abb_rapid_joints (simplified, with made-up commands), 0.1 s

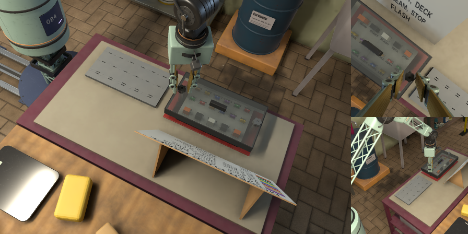R joints 10 42 95 0 44 -131, 839 -146 969, 0 1 -100, -86 -51 0, 39. Torso joints 138. Base. Camera 1022 -716 1800, -16 47 -87, 89 44 8
MoveAbsJ [10.3,42.0,94.7,0.4,43.5,-131.3], v10, fine, tool0;
g_MoveTo 38.9;
Set_torso [137.9];
Set_base [0.0,0.0,0.0];

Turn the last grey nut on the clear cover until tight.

MoveAbsJ [10.2,41.8,95.1,0.0,42.9,-130.4], v20, fine, tool0;
g_MoveTo 0.0;
Set_base [0.1,0.0,0.0];
